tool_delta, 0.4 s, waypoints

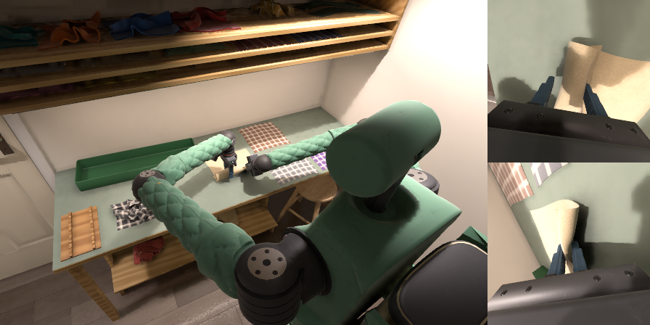R 67 1013 1069, -32 71 63, 32 71 -63, 13. L -39 1008 1013, 4 99 -10, -44 11 89, 54. Base. Camera 1045, 3 68 74, 100 -4 0

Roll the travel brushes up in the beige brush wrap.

R500500499499500500498 L501501501470500500500 B500500500
